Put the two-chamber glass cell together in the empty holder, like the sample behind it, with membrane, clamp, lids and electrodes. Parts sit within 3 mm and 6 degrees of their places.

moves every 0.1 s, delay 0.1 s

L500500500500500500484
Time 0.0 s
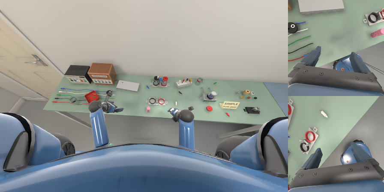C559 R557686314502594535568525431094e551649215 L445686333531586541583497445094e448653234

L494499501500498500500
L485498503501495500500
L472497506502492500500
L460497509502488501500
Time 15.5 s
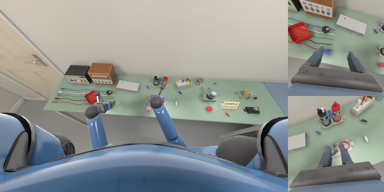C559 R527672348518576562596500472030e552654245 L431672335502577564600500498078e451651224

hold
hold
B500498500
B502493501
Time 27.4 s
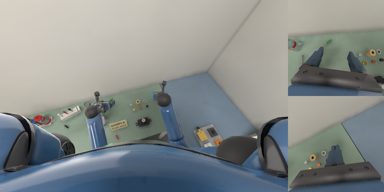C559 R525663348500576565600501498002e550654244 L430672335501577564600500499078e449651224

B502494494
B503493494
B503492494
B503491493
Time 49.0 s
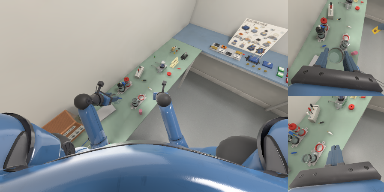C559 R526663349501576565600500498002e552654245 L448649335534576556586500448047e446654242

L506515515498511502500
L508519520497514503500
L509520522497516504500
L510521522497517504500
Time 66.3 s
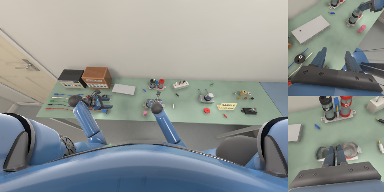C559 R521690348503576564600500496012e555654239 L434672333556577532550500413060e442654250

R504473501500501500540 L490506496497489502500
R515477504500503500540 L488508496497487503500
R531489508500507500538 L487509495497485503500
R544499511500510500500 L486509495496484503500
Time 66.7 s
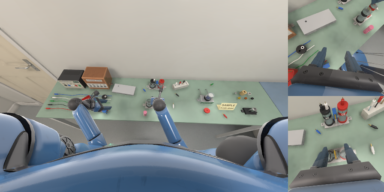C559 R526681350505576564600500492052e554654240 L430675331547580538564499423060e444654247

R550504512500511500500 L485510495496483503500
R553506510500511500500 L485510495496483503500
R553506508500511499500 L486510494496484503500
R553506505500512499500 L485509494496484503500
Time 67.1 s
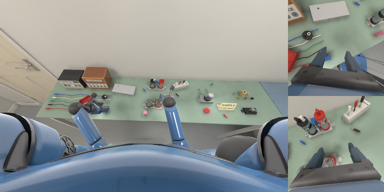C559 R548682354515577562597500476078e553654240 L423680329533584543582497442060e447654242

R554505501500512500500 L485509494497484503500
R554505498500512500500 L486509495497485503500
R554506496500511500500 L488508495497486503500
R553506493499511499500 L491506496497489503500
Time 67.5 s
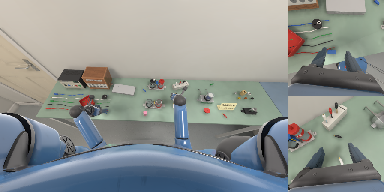C559 R572685355525577559591501459078e553654241 L416684326519588544593499464060e450653238

R553505490499512499500 L494504497498493502500
R552505487500512500500 L496502498499496501500
R551506485500511500500 L498501499
R550505482500511499500
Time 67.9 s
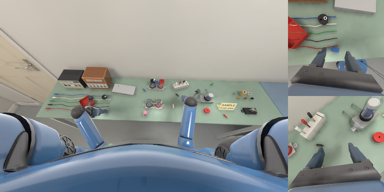C559 R596687350535577553583501444078e553654243 L414686325512589544596500473060e451653236

R550505479500511499500
R548505477500511500500
R547505474499511500500
R544506474499511500500
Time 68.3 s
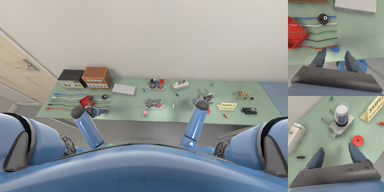C559 R618690340543577546573501431078e553654244 L414686325512589544596500473060e451653236

R539505476500510500500
R531503480500507499500
R521502486499505499500
R512501492
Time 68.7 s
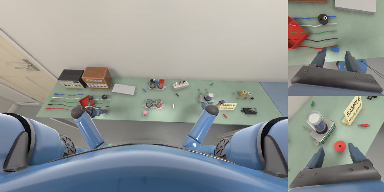C559 R633692330548578540564500423078e554654245 L414686325512589544596500473060e451653236

R505500497500502500500
hold
R499500500
hold
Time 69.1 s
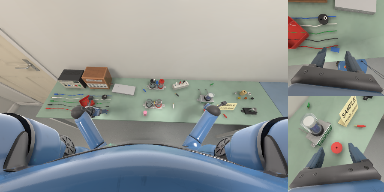C559 R636692329549578539562500421078e555654246 L414686325512589544596500473060e451653236

hold
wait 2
L501507505500501500500
L502516510500502500500
L502522511500502500500
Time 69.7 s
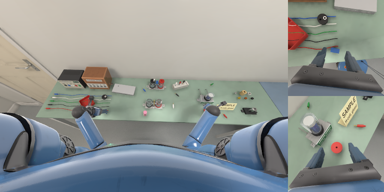C559 R635692329550578539562500421078e555654246 L414688327513589544596500472060e451653237

L502525510500502500500
L502522506
L501516501
L500508499
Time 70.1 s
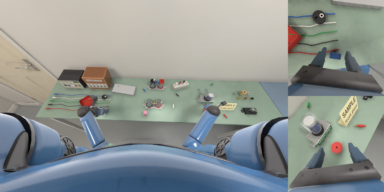C559 R636692329550578539562500421078e555654245 L415698330514589543595500470060e450653238

hold
L500500500
L500500500500500500460
L500500500500500500460
L500500500500500500460
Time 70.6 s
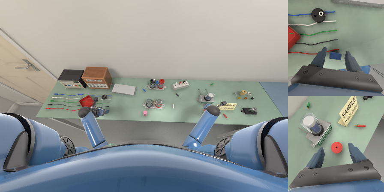C559 R636692329550578539562500421078e555654246 L415700330514589543595500470060e450653238

hold
L500500500500500500460
L500499500500500500462
hold
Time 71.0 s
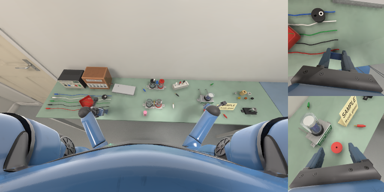C559 R636692329550578539562500421078e555654246 L415700330514589543595500470036e450653238

hold
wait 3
L500491499
L500481499
L500474500
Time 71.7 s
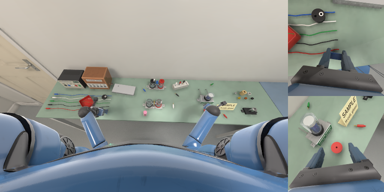C559 R636692329550578539562500421078e555654246 L415698330514589543595500470036e450653238

L500469500
L500464500
L502461501500501499500
L515463503500505499500
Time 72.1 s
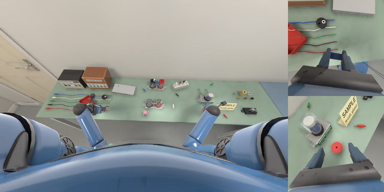C559 R636692329550578539562500421078e555654246 L415686330513589543595500470036e449653240

L530469505500510500500
L542483507500515500500
L550495508500517500500
L553499508500518499500
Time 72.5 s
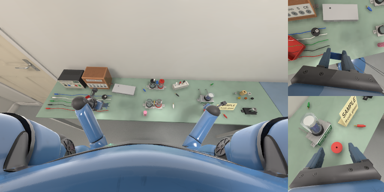C559 R636692329550578539562500421078e555654246 L427672332519589541590500457036e446654243

L554500508500519499500
L553501508500519499500
L553501508500518499500
L553500508500518499500
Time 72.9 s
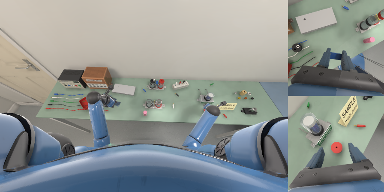C559 R635692329550578539562500421078e555654246 L451671336530589534575500433036e445654245

L553500508500519500500
L553500508501519500500
L553500508500518499500
L553500508500518499500
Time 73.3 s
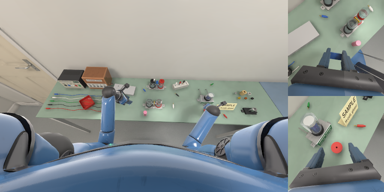C559 R636692329550578539562500421078e555654246 L474671339538589524553501415036e446653253

L553500508500519499500
L552500508500519499500
L552500508500518499500
L552500507500518499500
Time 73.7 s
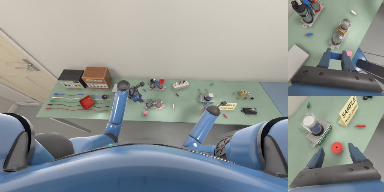C559 R636692329550578539562500421078e555654246 L497671342543589512527500404036e451651265

L551501507501518500500
L543507507501515500500
L532514505500511499500
L517517503500506499500
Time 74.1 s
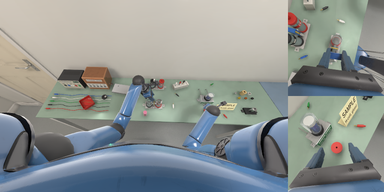C559 R635692329550578539562500421078e555654246 L519673345545589501502500400036e460647277

L505516501
L499510500
hold
hold
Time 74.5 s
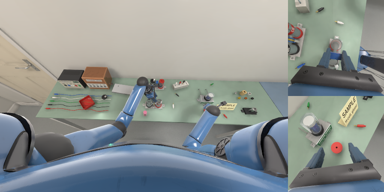C559 R635692329549578539562500421078e555654245 L523679346545589498496500400036e461646278

hold
hold
hold
hold
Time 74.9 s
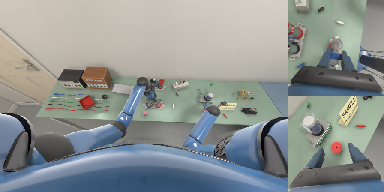C559 R635692329549578539562500421078e554654246 L523679346545589498496500400036e461646278

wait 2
L500501499
L501503499
L501504499
L500504500
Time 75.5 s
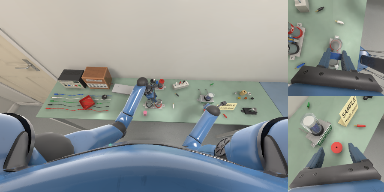C559 R636692329550578539562500421078e555654246 L523680346545589498496500400036e461646278

L500505500
L500505500
L500505500
L500505500
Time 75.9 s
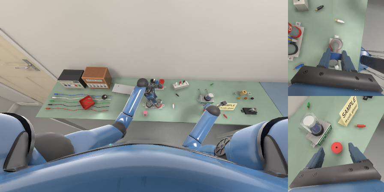C559 R636692329550578539562500421078e555654246 L524682346545589498496500400036e461646277

L500505500
L499504500
L499504500
L500505500
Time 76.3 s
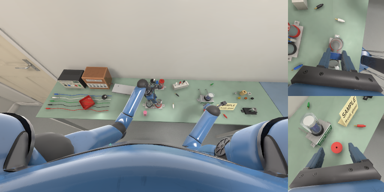C559 R635692329550578539562500421078e555654246 L523684346545589498496500400036e461647277

L500505499
L500505499
L500505500
L500505500
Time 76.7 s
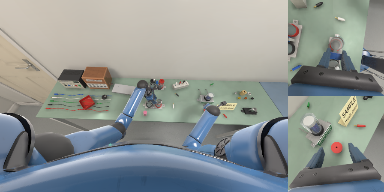C559 R636692329550578539562500421078e555654246 L523686346545589498496500400036e461647276

L500505500
L500505500
L500505500
L500505499
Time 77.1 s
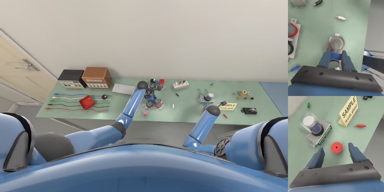C559 R636692329550578539562500421078e555654246 L524689346545589498496500400036e461647276

L500504499
L500504500
L500503500
hold
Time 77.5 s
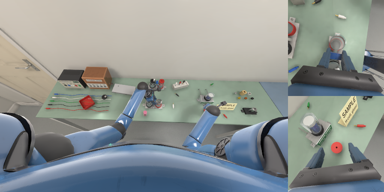C559 R636692329550578539562500421078e555654246 L524691346545589498496500400036e461647276

hold
L500500500500500500513
hold
hold
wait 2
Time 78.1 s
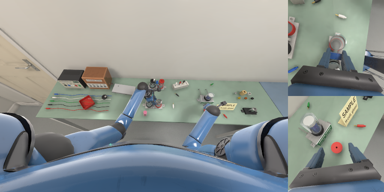C559 R636692329550578539562500421078e555654246 L524692346545589498496500400040e461647276

hold
R502504502 L499495500
R506511505 L499486500
R509518508 L497479500500500500530
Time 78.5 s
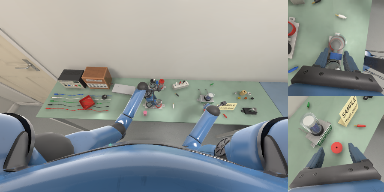C559 R636692329550578539562500421078e555654246 L524691346545589498496500400049e461647276

R509523508 L493475501500499500500
R507523506 L481480503500496499500
R503520503 L465492505501492498500
R500512501500500500460 L453502506501490497500
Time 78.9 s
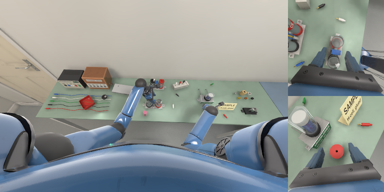C559 R639702332549578539562500421078e558653249 L519681347546589500499501400068e459647276

R498504499500500500460 L448504507501490497500
R498500499500500500460 L448505508501489498500
L448506508501489498500
R501500500500500500460 L449506508501489498500
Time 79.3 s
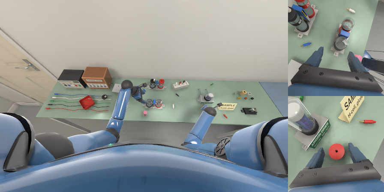C559 R640706333549578539562500421076e559653250 L497683350549587509515502401079e451650269

R501500500500500500460 L449505508501489498500
R500500500500500500460 L448505508501489497500
R500500500500500500490 L447505508501489497500
R500500500500500500490 L447505508501489498500
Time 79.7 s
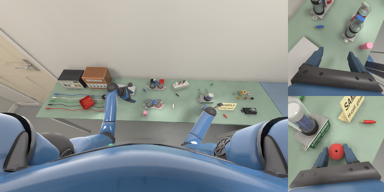C559 R640706333549578539562500421049e558653250 L474685353551584519532502405079e445652264

R500500500500500500490 L448506508501489498500
L448506508501489498500
L448505509501489498500
L448505509502489498500
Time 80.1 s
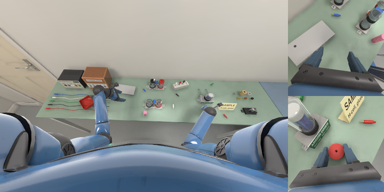C559 R640706333549578539562500421049e558653250 L450687357550582529548502412079e440652264

L447505508502489498500
L447505507501489498500
L448504508501489498500
L450505508501489498500
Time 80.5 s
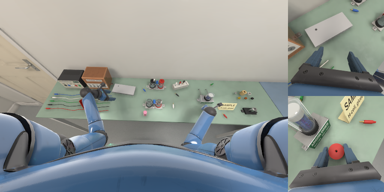C559 R640706333549578539562500421049e558653250 L426690361548579539562501421079e434651267

L454504507501490498500
L463503506501492499500
L475502504500494500500
L486501502500497500500
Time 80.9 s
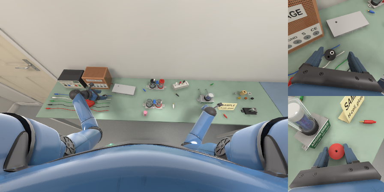C559 R640706333549578539562500421049e559653250 L406692364544577547573500431079e427648271

hold
L499500500
hold
hold
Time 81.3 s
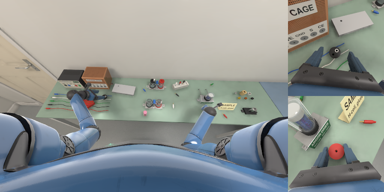C559 R640706333549578539562500421049e558653250 L403692365543576548575500433079e425647272

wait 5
R500491500 L503507503
R499481500 L507515507
R497474500500499500500 L508521508
R492471500500498500500 L506525507
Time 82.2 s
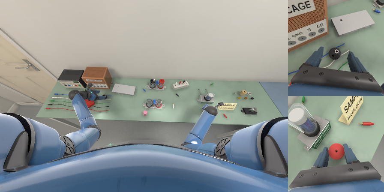C559 R639702333549578539562500421049e558653250 L404695366543576548575500433079e425647273

R478473500500495500500 L504523504
R464478500500492500500 L501517501500499500460
R455483500500490500500 L499508500500499500460
R450486500500489500500 L499502499500500500460
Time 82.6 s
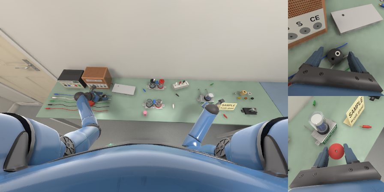C559 R630690333546578542567500426049e554654245 L406705368543577548575500434079e425647274

R448487500500489500500
R447486500500488500500 L500499500500500500460
R447486500500488501500 L501499500500500500460
R447487501501488501500 L500499500500500500460
